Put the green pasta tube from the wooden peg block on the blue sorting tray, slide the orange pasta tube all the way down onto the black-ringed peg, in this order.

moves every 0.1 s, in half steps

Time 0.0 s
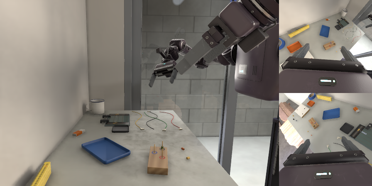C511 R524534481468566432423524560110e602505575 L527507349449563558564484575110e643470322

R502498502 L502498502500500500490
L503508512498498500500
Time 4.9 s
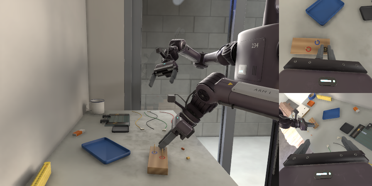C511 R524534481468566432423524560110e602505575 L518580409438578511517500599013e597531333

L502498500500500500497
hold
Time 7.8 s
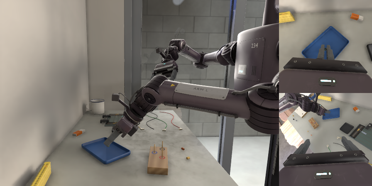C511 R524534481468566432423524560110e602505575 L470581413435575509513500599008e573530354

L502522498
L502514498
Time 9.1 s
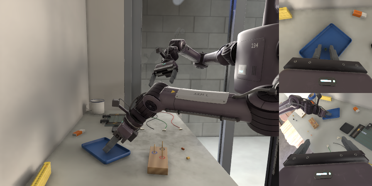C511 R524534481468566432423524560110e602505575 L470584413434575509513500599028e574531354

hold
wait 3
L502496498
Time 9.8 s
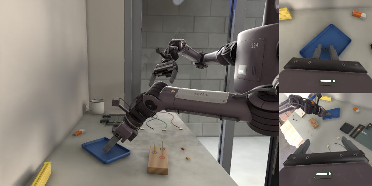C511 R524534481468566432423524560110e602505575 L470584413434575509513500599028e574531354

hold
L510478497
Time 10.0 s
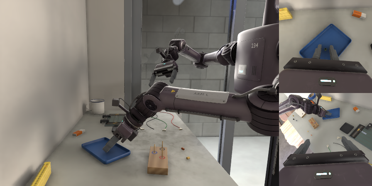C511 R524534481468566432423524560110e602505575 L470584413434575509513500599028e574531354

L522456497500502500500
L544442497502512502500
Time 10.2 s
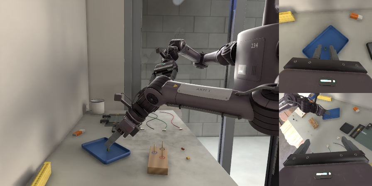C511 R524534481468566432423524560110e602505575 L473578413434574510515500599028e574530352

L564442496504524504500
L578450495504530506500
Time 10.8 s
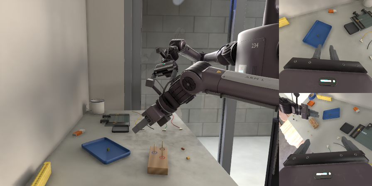C511 R524534481468566432423524560110e602505575 L497565412436569534545498589028e592525332

L594484498506534506500
L596488500504534506500
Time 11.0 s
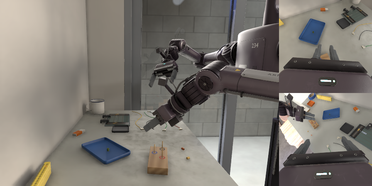C511 R524534481468566432423524560110e602505575 L510563412441567545559498581028e601521326

L596494502504534506500
L596502502506534506500
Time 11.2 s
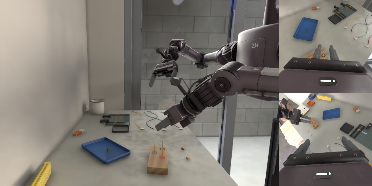C511 R524534481468566432423524560110e602505575 L518563412444565551566498575028e609517321

L594508502507534508500
L592518504505534508500
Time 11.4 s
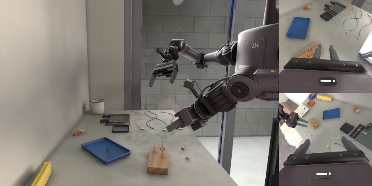C511 R524534481468566432423524560110e602505575 L528564412449562559575498566028e617511318

L585530506504532506500
L567546510504526504500
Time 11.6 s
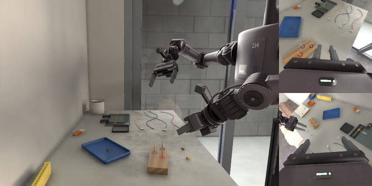C511 R524534481468566432423524560110e602505575 L539568413457560567584500554028e622506317

L547556513504518504500
L525548510502510502500
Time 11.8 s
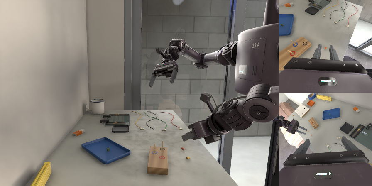C511 R524534481468566432423524560110e602506575 L544575414460559570587500549028e623507317

L509532507
L502514504
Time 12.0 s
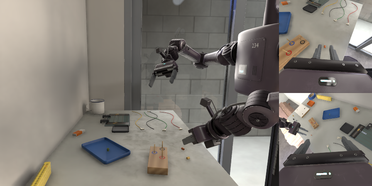C511 R524534481468566432423524560110e602506575 L544577415461559571587500549028e623509317

hold
hold
L502500500
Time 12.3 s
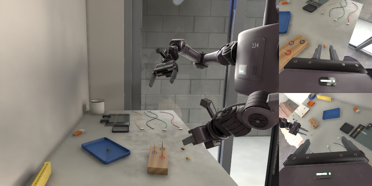C511 R524534481468566432423524560110e602506575 L544578415461559571587500549028e623509317

L502500500
hold
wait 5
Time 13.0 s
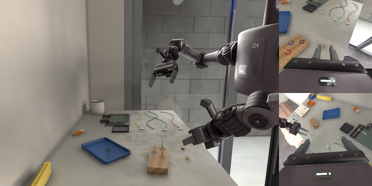C511 R524534481468566432423524560110e602506575 L544578415461559571587500549028e623509317

L497510508
L491520517500498500497
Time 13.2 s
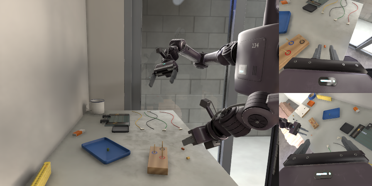C511 R524534481468566432423524560110e602506575 L543579416461559571587500549028e622511318

L488528523
L487530521
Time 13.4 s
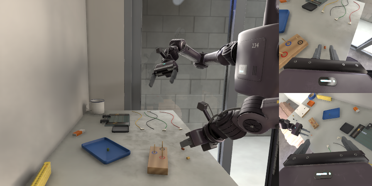C511 R524534481468566432423524560110e602506575 L542582418460559570587500549028e620515319

L493524515
L499516508500500502497
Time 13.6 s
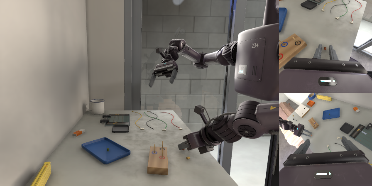C511 R524534481468566432423524560110e602506575 L541585420460559570587500549025e618518320

L500508504
hold
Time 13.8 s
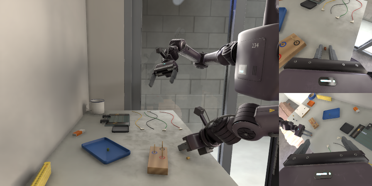C511 R524534481468566432423524560110e602505575 L540585420460558571587500549021e618519320

L502502500498500500497
hold
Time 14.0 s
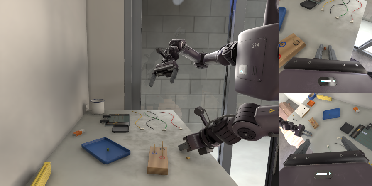C511 R524534481468566432423524560110e602505575 L541585420460558570587500549019e618519320

L500502500500500500497
hold
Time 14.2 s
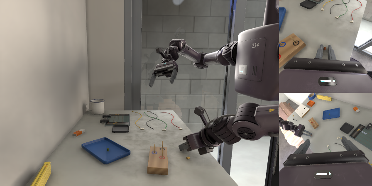C511 R524534481468566432423524560110e602506575 L541585420460558571587500549016e618519320

L498502498500500500497
hold
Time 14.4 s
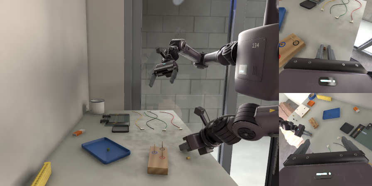C511 R524534481468566432423524560110e602506575 L541585420460558571587500549013e618519320

L498502498498498500497
hold
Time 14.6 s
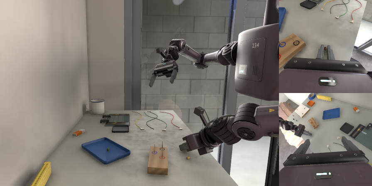C511 R524534481468566432423524560110e602506575 L541585420460559571587500549010e618519320

L500502500498500500497
hold
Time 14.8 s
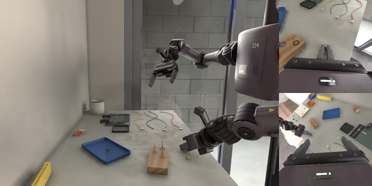C511 R524534481468566432423524560110e602506575 L541585420460559570587500549008e618519320

hold
hold
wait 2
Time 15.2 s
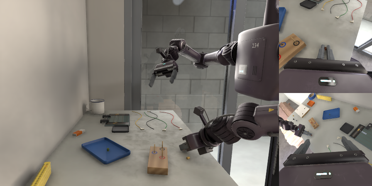C511 R524534481468566432423524560110e602506575 L540586420460559570587500549008e618519320

L502486498
L502472498
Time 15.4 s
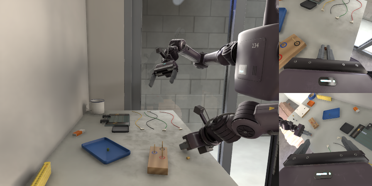C511 R524534481468566432423524560110e602506575 L540584420460559570587500549008e618519320

L500464500
L502466502
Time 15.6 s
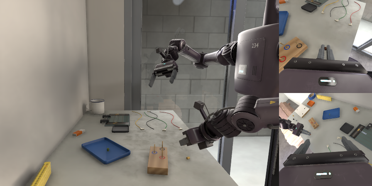C511 R524534481468566432423524560110e602506575 L540580420460559570587500549008e618517320

L502478500
hold
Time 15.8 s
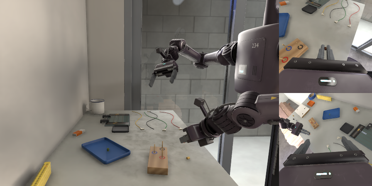C511 R524534481468566432423524560110e602505575 L540578420460559570587500549008e618516319

hold
hold
L500494500505488490500
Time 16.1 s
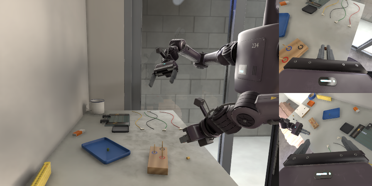C511 R524534481468566432423524560110e602506575 L540578420460559570587500549008e618516319

L500488498512476475500
L498482496518464465500
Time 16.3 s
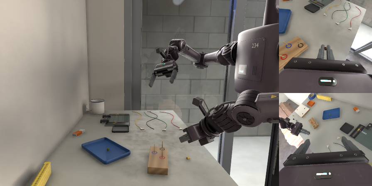C511 R524534481468566432423524560110e602506575 L540577420459560569582490557008e619515319

L494480496519456457500
L494480494521452452500
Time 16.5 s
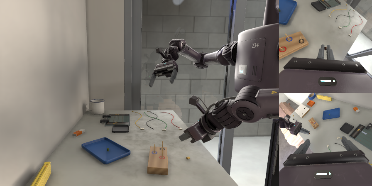C511 R524534481468566432423524560110e602505575 L539575420458562567569473568008e618515319

L489480493523450452500
L489482491523450454500
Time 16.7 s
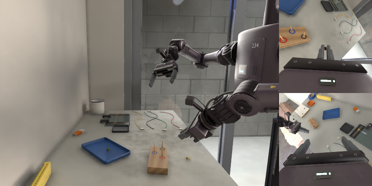C511 R524534481468566432423524560110e602505575 L538574419457563565554460574008e618515319

L487482491523450456500
L487484491525450456500
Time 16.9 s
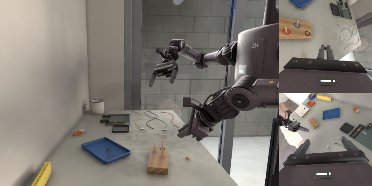C511 R524534481468566432423524560110e602506575 L537572418456565562531446578008e617515319

L487486489525448456500
L485488489525448456500
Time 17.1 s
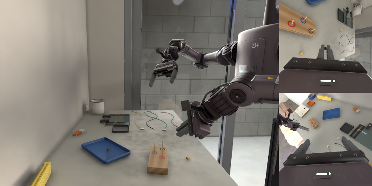C511 R524534481468566432423524560110e602506575 L535570417455567560506436576008e616516320

L485488489525448458500
L485490489525446458500
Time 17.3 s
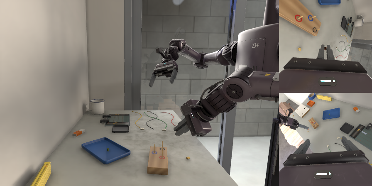C511 R524534481468566432423524560110e602506575 L533569416455568557481430568008e615517320

L487490489525446460500
L487492489525446460500
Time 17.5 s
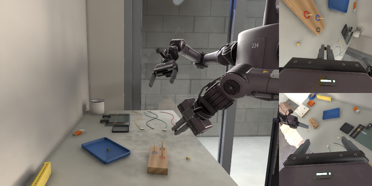C511 R524534481468566432423524560110e602505575 L532568415454570555456429555008e613518321

L485492487525444460500
L485494487526444462500
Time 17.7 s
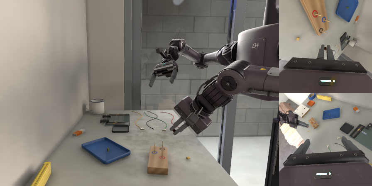C511 R524534481468566432423524560110e602505575 L529567413454572551432434532008e612519322

L485496489526444464500e479508509
L485496489526444464500
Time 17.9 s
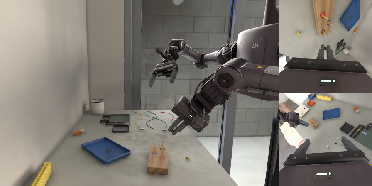C511 R524534481468566432423524560110e602506575 L528567412454574549421440516008e610520322

L485496491526444464500
L485498491526442464500
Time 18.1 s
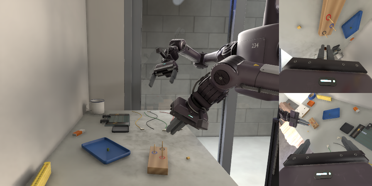C511 R524534481468566432423524560110e602506575 L526566411454576546412454486008e608521323

L487500491526442466500
L487506491526442468500
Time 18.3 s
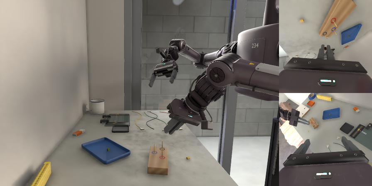C511 R524534481468566432423524560110e602506575 L524566410454577543413469463008e605523325

L487510491526442468500
L492514495526442468500
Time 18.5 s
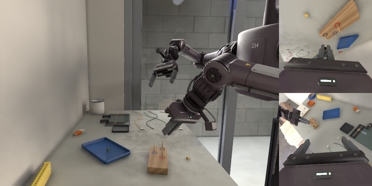C511 R524534481468566432423524560110e602505575 L523567409454578541418479447008e604525326

L496518496522446472500
L498520498513468485500
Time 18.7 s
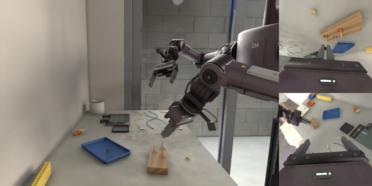C511 R524534481468566432423524560110e602505575 L521570408454580538433497426008e602527328

L502516498504490496500
L504508498
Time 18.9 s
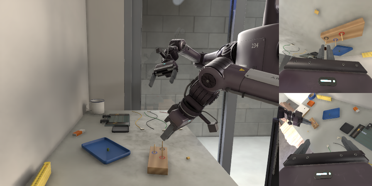C511 R524534481468566432423524560110e602505575 L521572408454581538437500423008e603528328

hold
hold
L500500500
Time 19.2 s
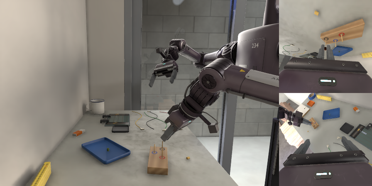C511 R524534481468566432423524560110e602505575 L521572408454581537437500423008e603528328

hold
L502498500
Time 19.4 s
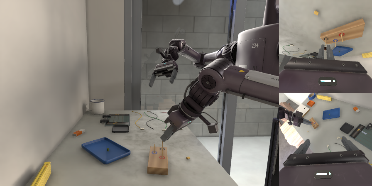C511 R524534481468566432423524560110e602505575 L521572408454581537437500423008e603528328

hold
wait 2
L500502500
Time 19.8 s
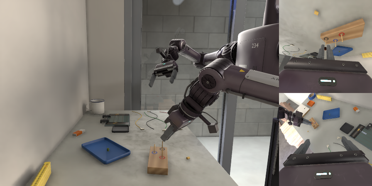C511 R524534481468566432423524560110e602505575 L521572408454581537437500423008e603528328

L500504500
L502506500
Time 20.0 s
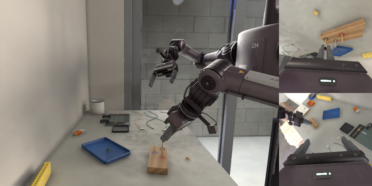C511 R524534481468566432423524560110e602505575 L521573408454581537437500423008e603528328

L502506498
hold
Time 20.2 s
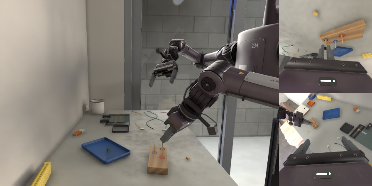C511 R524534481468566432423524560110e602505575 L521574408454581537437500423008e603528328

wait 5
L502500500
hold
L502502500
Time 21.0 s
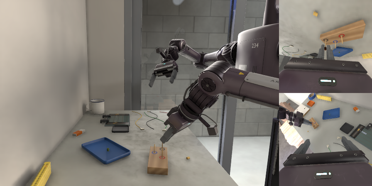C511 R524534481468566432423524560110e602505575 L521574408454581537437500423008e603528328

L502504500
L502506500
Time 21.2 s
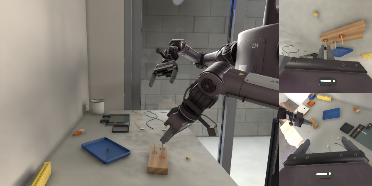C511 R524534481468566432423524560110e602505575 L521574408454581537437500423008e603528328

L502506500
L502504500
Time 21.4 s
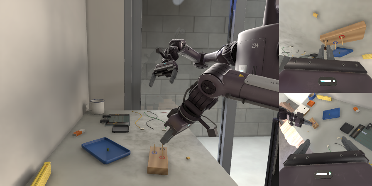C511 R524534481468566432423524560110e602505575 L521575408454581537437500423008e603529328

hold
hold
hold
